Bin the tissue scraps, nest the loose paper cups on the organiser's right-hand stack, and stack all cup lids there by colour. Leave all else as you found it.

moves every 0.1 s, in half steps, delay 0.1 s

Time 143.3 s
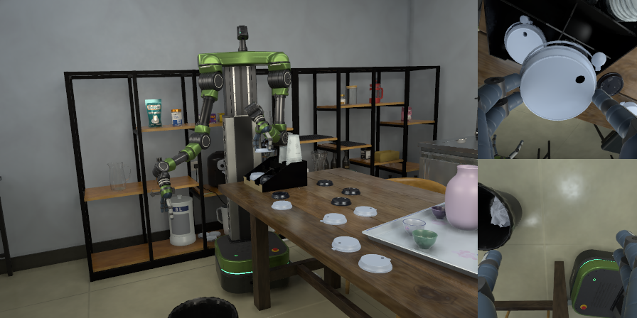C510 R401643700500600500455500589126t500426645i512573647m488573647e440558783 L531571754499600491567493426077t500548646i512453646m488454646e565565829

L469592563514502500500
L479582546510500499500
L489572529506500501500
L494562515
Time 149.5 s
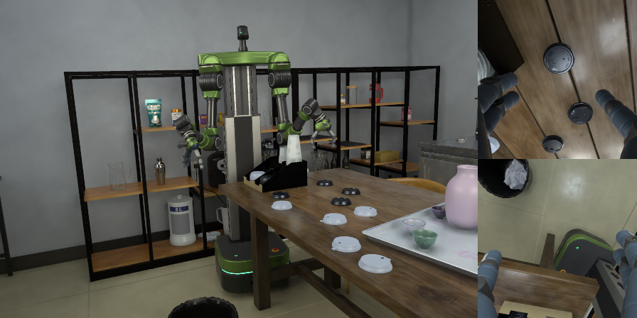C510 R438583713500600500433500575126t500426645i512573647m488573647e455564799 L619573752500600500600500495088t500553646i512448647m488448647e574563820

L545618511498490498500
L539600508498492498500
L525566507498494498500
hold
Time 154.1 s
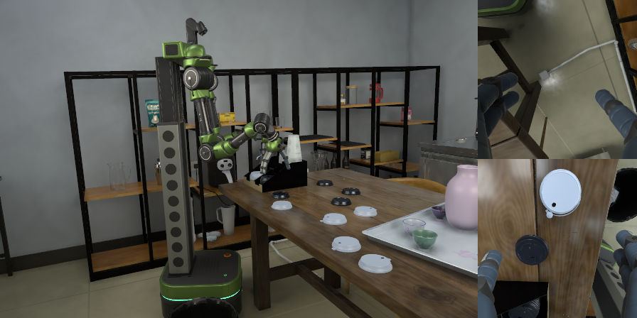C510 R544583668500600500414500449126t500426645i512573647m488573647e464564703 L542597863500600500516500599088t500553646i512448647m488448647e459564823

B498467556
B498470550
B498473545
B498476540
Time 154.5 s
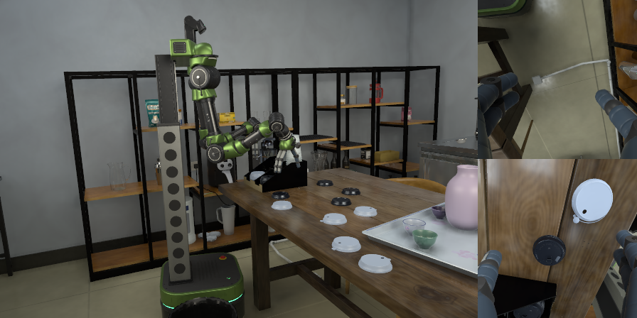C510 R559583674500600500424500435126t500426645i512573647m488573647e474564694 L523597866500600500499500600088t500553646i512448647m488448647e449564811

B498480534
B498483528
B499487521
B499491515
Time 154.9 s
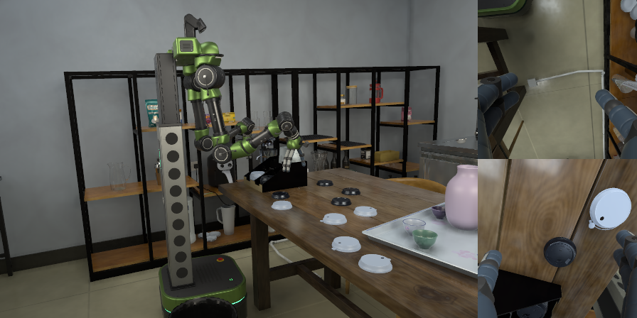C510 R567583679500600500431500427126t500426645i512573647m488573647e481564690 L512597866500600500488500599088t500553646i512448647m488448647e443564804

B500495509
hold
hold
hold
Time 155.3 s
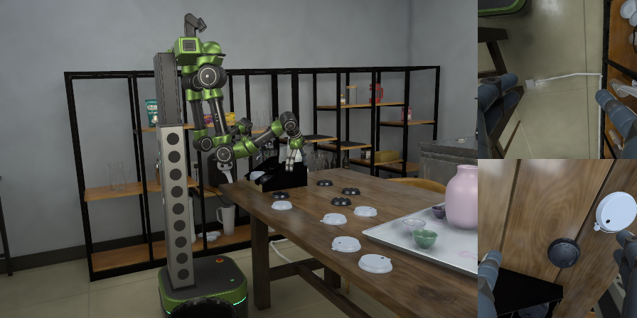C510 R570583681500600500434500425126t500426645i512573647m488573647e483564689 L508597865500600500485500599088t500553646i512448647m488448647e442564801

hold
hold
hold
R498504500 L498504500
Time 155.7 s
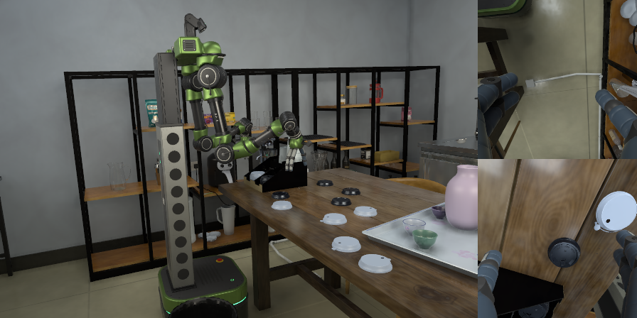C510 R570583681500600500434500425126t500426645i512573647m488573647e483564689 L508597866500600500485500599088t500553646i512448647m488448647e442564801

R498518500e500518500 L498518500e502518500
R498536500e500536500 L498536500e500536500
R498554500e500550500 L498554500e500550500
R498562500e498554502 L500562500e500554500
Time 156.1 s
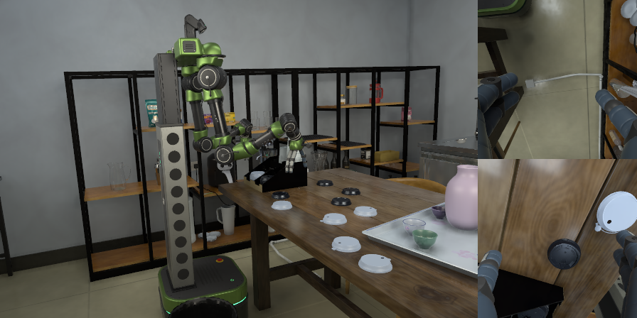C510 R570587681500600500434500425126t500426645i512573647m488573647e483568689 L508601866500600500485500599088t500553646i512448647m488448647e442569801

R498560500e498554502 L498562500e500554500
R498556500e500554500 L498556500e500554500
R498550500e502554500 L498550500e500554500
R498550500e502554500 L498550500e502554500
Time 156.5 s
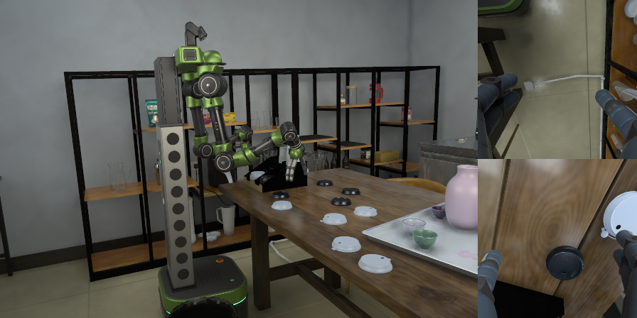C510 R570596681500600500433500425126t500426645i512573647m488573647e482575689 L508611866500600500485500599088t500553646i512448647m488448647e442576801

R498546500e504554498 L498546500e502554502
R498536500e506550499 L498536500e504550502
R498520500 L498520500
hold
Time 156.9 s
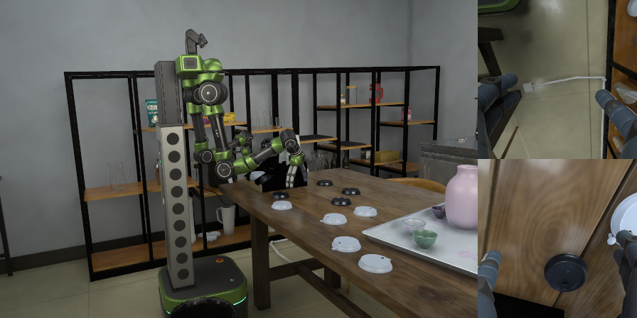C510 R570604681500600500434500425126t500426645i512573647m488573647e482584689 L508619866500600500485500599088t500553646i512448647m488448647e442585801

hold
hold
R481498512500498500500
R463494526500496500500
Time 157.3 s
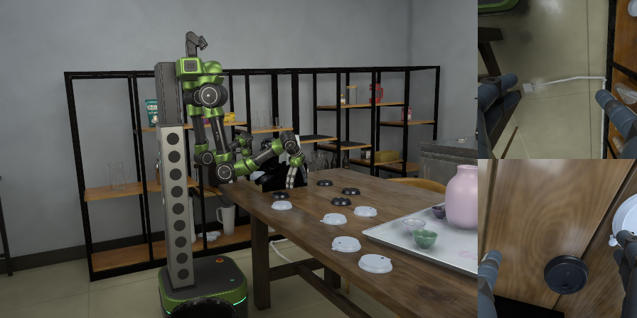C510 R570605681500600500434500425126t500426645i512573647m488573647e482586689 L508620866500600500485500599088t500553646i512448647m488448647e442587801

R441490540500492500500
R428486549500490500500
R424492552500490500500
R428502551500492500500
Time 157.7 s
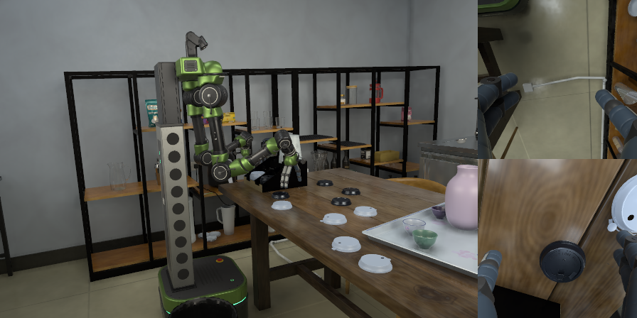C510 R562604686500600500436500423126t500426645i512573647m488573647e476587691 L508620866500600500485500599088t500553646i512448647m488448647e442587801

R439514542500494500500
R454520531500494502500
R472518517
hold
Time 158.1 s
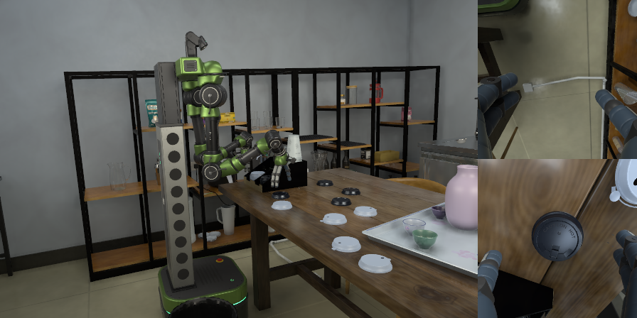C510 R551605694500600500440500420126t500426645i512573647m488573647e464587693 L508620866500600500485500599088t500553646i512448647m488448647e442587801

hold
hold
R498500500
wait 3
R498500502
hold
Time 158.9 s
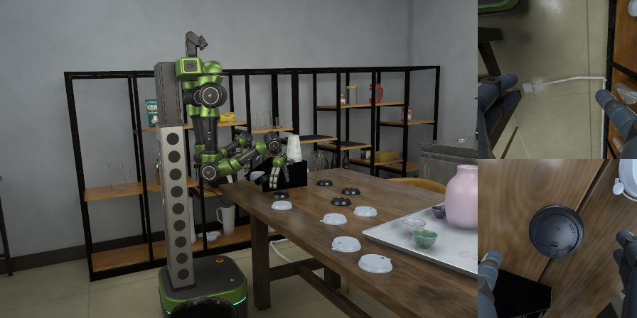C510 R550607695500600500440500420126t500426645i512573647m488573647e462587694 L508620866500600500485500599088t500553646i512448647m488448647e442587801

hold
hold
R500530502t500504500i500496500m500497500
R502560504t500512500i500488500m500489500
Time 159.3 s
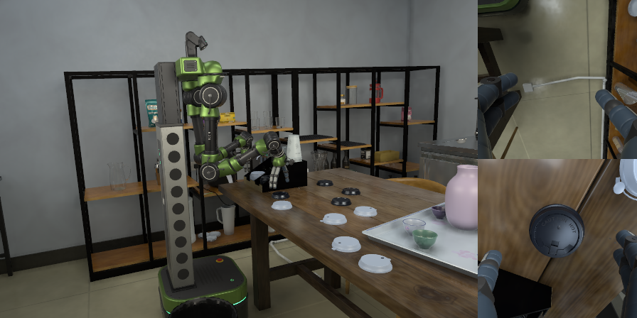C510 R550607695500600500440500420126t500426645i512573647m488573647e462587694 L508620866500600500485500599088t500553646i512448647m488448647e442587801

R499574506t500512500i500488500m500489500
R500568504t500511499i500489499m500490499
R498546502t500511500i500489500m500490500
R500526500t500512500i500488500m500490500
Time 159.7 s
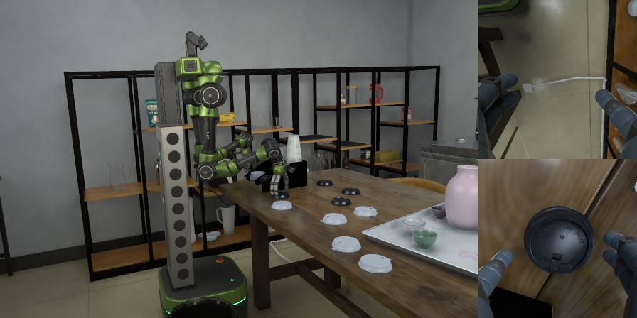C510 R550619696499600500440499420098t500442645i512557646m488558647e458586694 L508620866500600500485500599088t500553646i512448647m488448647e442587801

Rt500512500i500488500m500489500
Rt500512500i500488500m500490500
R498500500t500511500i500489500m500489500
Rt500501500i500499500m500501500
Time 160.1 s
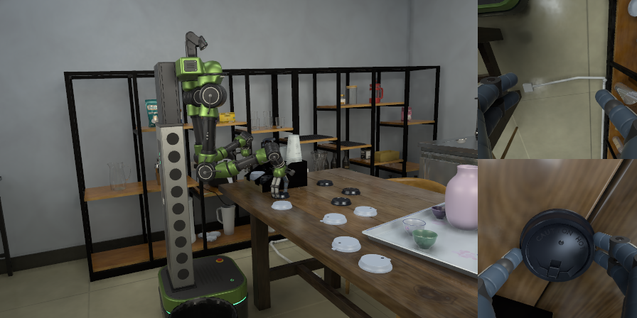C510 R550620696500600500440500420079t500452645i512547647m488548647e457586694 L508620866500600500485500599088t500553646i512448647m488448647e442587801

Rt500504500i500497500m500499500
Rt500508500i500494500m500496500
R498484502t500510500i500492500m500493500
R498456504
R494426515500496500500i500491500m500492500
R490402533500492500500
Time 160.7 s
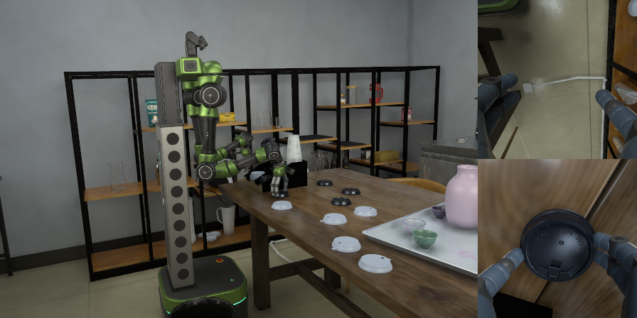C510 R550618697500600500440500420077t500453646i512547647m488548647e458586694 L508620866500600500485500599088t500553646i512448647m488448647e442587801

R482392554502488500500
R476392574502486500500m500493500
R470400591502482500500
R467412603500478500500
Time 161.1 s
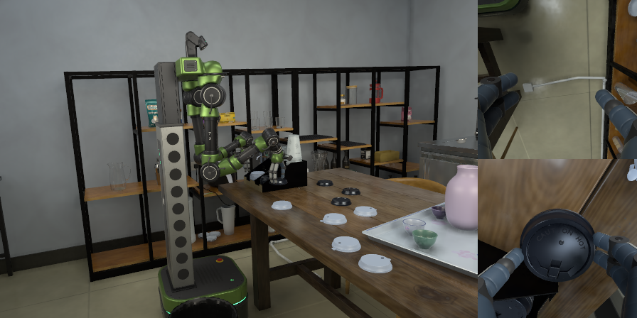C510 R548601705500600500445500416077t500453646i512547647m488548647e463587693 L508620866500600500485500599088t500553646i512448647m488448647e442587801

R464430615500476500500
R463452623502474500500
R463478619502476502500
R466502607502478502500
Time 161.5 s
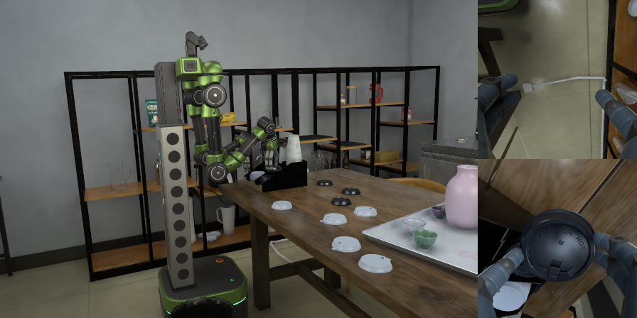C510 R542588723501600499457500410077t500453646i512547647m488548647e470587692 L508620866500600500485500599088t500553646i512448647m488448647e442587801

R473526584502482500500
R480544556
R489552529502494500500
R495554512
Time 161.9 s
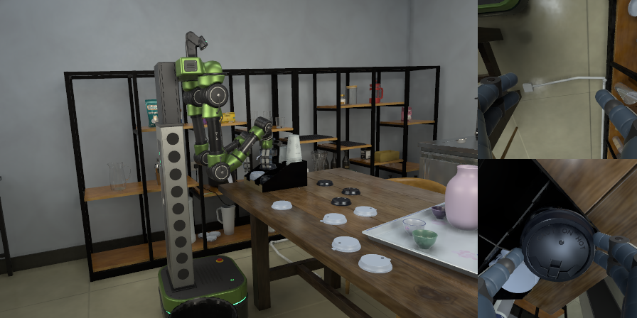C510 R538591739500600499467500406077t500453646i512547647m488548647e470587692 L508620866500600500485500599088t500553646i512448647m488448647e442587801

R500548504
R502544504
R504538504
R504536502
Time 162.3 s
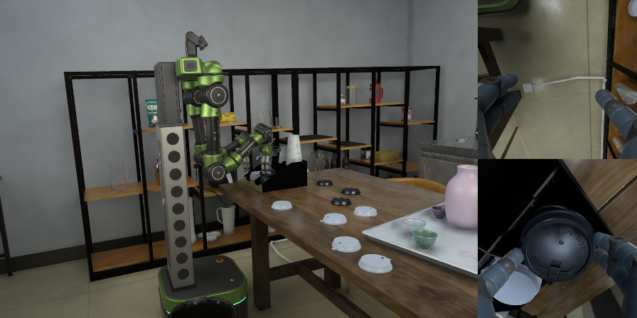C510 R538599741500600500468500405077t500453646i512547647m488548647e466587690 L508620866500600500485500599088t500553646i512448647m488448647e442587801

R502532500
R500526500
R500518500
hold
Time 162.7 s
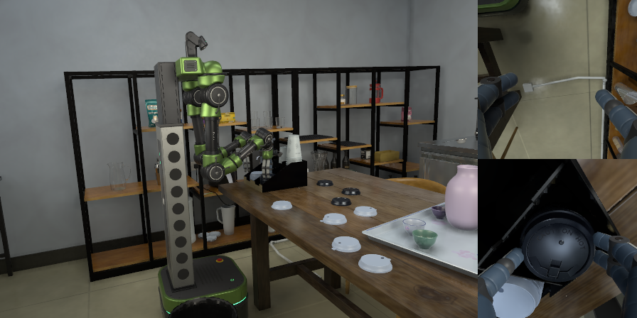C510 R538605741500600500468500405077t500453646i512547647m488548647e463587689 L508620866500600500485500599088t500553646i512448647m488448647e442587801

hold
hold
hold
R498500498
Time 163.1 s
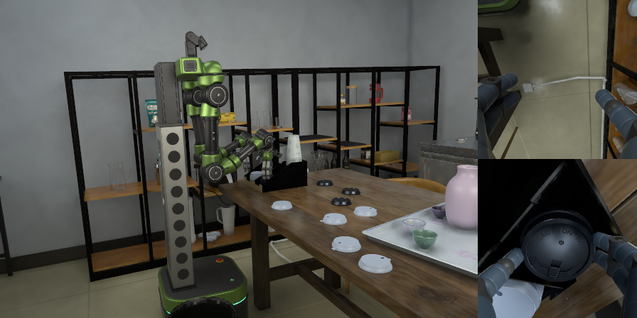C510 R539607741500600500468500405077t500453645i512546647m488548647e463587689 L508620866500600500485500599088t500553646i512448647m488448647e442587801

R498496498
R498488498
R498484500
hold
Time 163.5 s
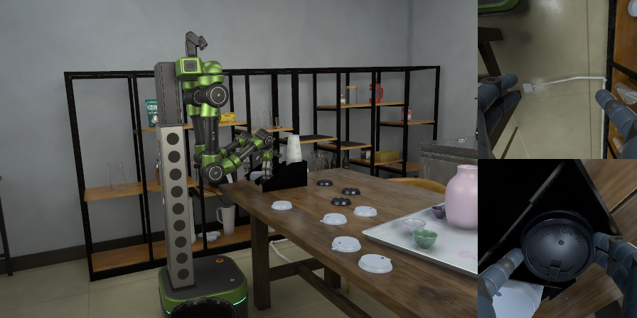C510 R538606741500600500468500405077t500453645i512546647m488548647e463587689 L508620866500600500485500599088t500553646i512448647m488448647e442587801

hold
hold
hold
R500500500
R500500504
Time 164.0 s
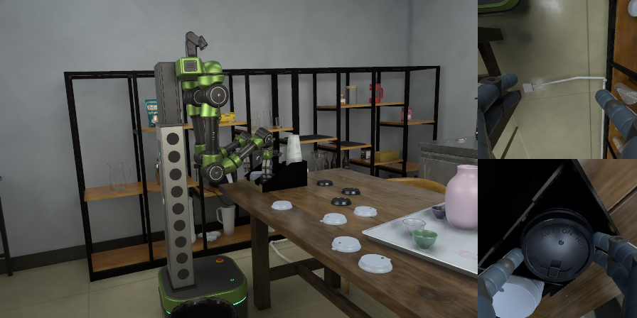C510 R538605741500600500468500405077t500453645i512546647m488548647e464587689 L508620866500600500485500599088t500553646i512448647m488448647e442587801

R500504504
R500508502
R498510500
R498508498
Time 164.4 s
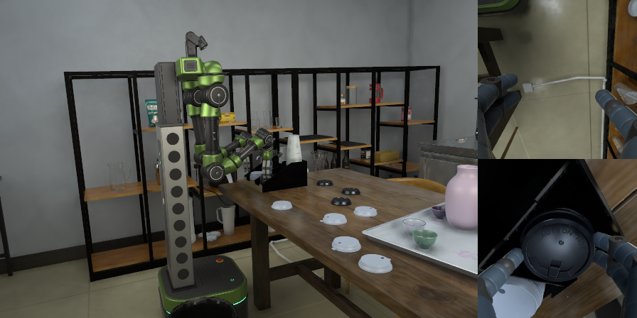C510 R539606742500600500468500405077t500453645i512546647m488548647e464587689 L508620866500600500485500599088t500553646i512448647m488448647e442587801

hold
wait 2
R498500500t500507500i500494500m500495500
Rt500502500i500498500m500498500
Rt500499500i500501500m500501500
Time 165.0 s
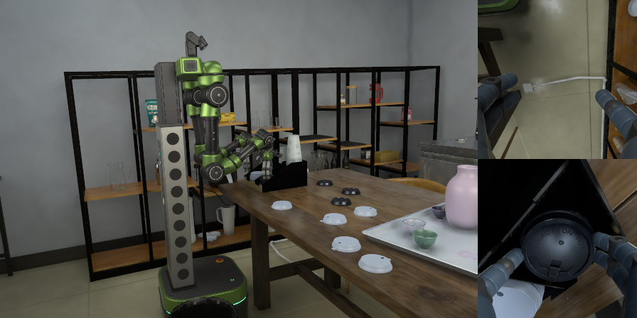C510 R539606742500600500468500405077t500453645i512546647m488548647e463587689 L508620866500600500485500599088t500553646i512448647m488448647e442587801

R498494498t500498500i500502500m500502500
R498472498t500497500i500503500m500504500
R500444496t500496500i500504500m500504500
R508416485t500496500m500502500
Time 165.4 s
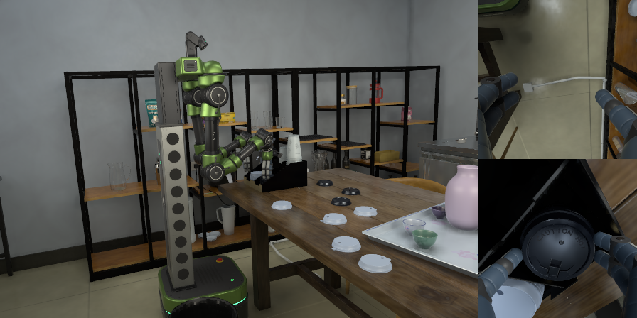C510 R538605742500600500468500405081t500451646i512549647m488550647e464587689 L508620866500600500485500599088t500553646i512448647m488448647e442587801

R516404467
R531420437
R548448409
R562472394500500500500
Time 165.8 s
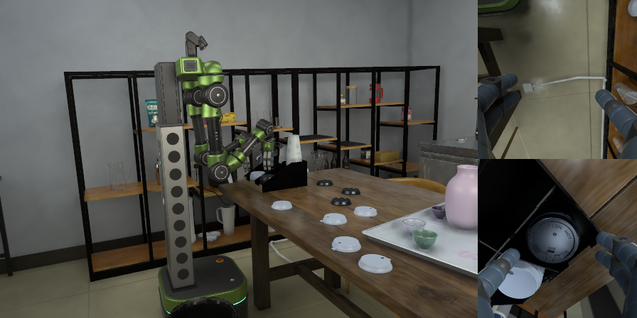C510 R541591737500600501468501405087t500447646i512551647m488552647e472587693 L508620866500600500485500599088t500553646i512448647m488448647e442587801

R574484391500502498500
R589494403502502496500
R603504421
R614516450498500500500
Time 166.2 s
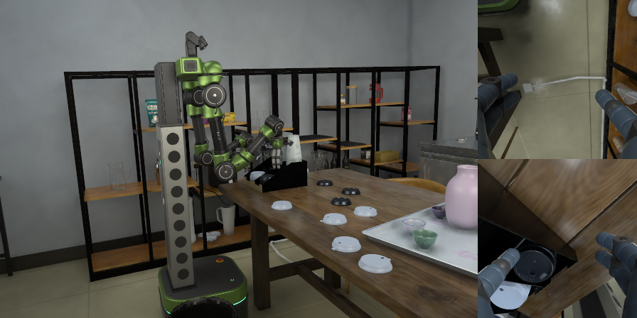C510 R553587720501600502467502405087t500447646i512552647m488552647e481587694 L508620866500600500485500599088t500553646i512448647m488448647e442587801

R623524483496498502500
R623528513496498502500
R623526537
R617524557
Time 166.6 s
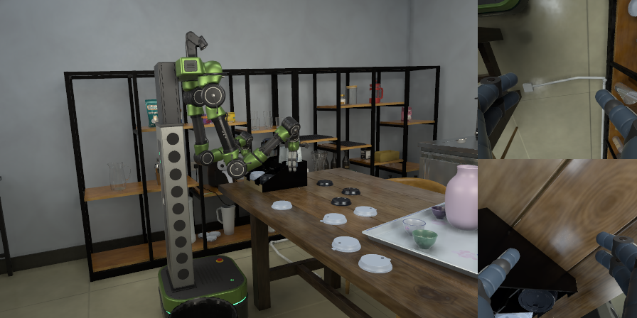C510 R573591714500600501468501405087t500447646i512552647m488552647e496583693 L508620866500600500485500599088t500553646i512448647m488448647e442587801

R613524568
R608524578
R606522584
R601520587
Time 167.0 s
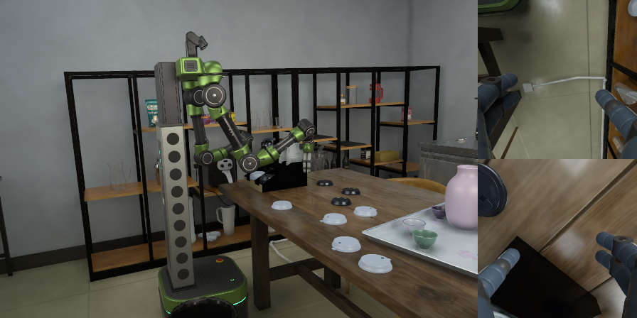C510 R596596726499600500468500405087t500447646i512552647m488552647e515576699 L508620866500600500485500599088t500553646i512448647m488448647e442587801

R597520589
R591524588
R582530583
R563536567
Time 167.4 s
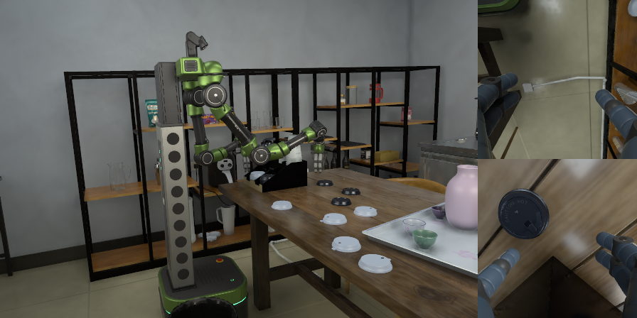C510 R611599739499600500468500405087t500447646i512552647m488552647e525569704 L508620866500600500485500599088t500553646i512448647m488448647e442587801

R543540549
R523530529
hold
hold
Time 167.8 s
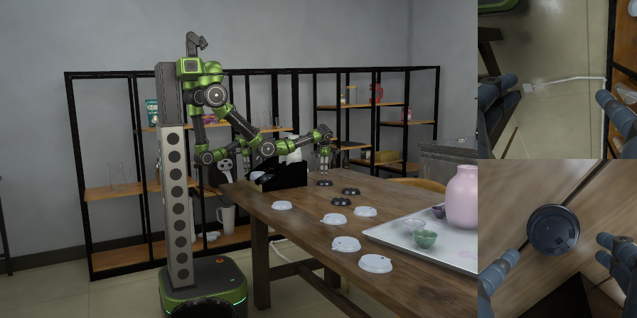C510 R620606748499600500468500405087t500447646i512552647m488552647e532562709 L508620866500600500485500599088t500553646i512448647m488448647e442587801

hold
hold
R498530502500500500500t500495500i500505500m500505500
R496560504
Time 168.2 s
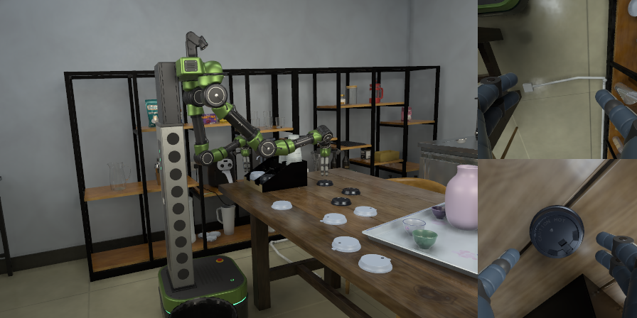C510 R620606749500600500468500405088t500447646i512552647m488552647e532562709 L508620866500600500485500599088t500553646i512448647m488448647e442587801

R496574504
R496568504i500502500
R498546502
R498526500
